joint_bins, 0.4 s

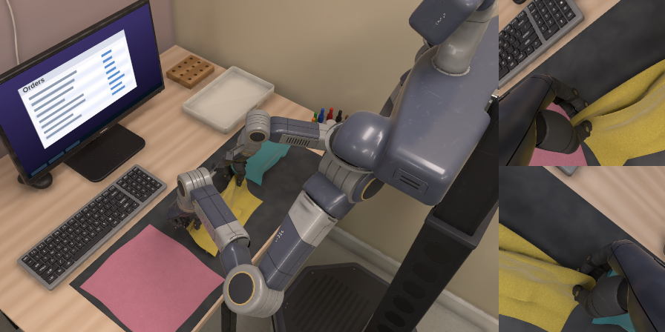R joints -45 30 7 71 -12 -85 37, 438 92 780, -35 4 -94, 94 3 -35, 0, tips 17 47 121, 23 60 125, 5 56 124, -10 43 56, -22 42 51. L joints 74 51 -98 93 46 -70 27, 433 288 779, -35 -6 -94, -94 -3 35, 0, tips 17 -44 121, 24 -59 125, 5 -59 124, -10 -43 56, -22 -41 51. Torso joints 588. Base. Camera -96 795 1843, 39 -54 -74, -79 -62 4

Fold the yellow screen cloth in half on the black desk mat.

134 137 129 104 128 144 124 0 128 128 128 128 128 128 128 128 128 128 128 128 128 128 128 112 125 135 106 129 137 123 0 128 128 128 128 128 128 128 128 128 128 128 128 128 128 128 128 128 128 128
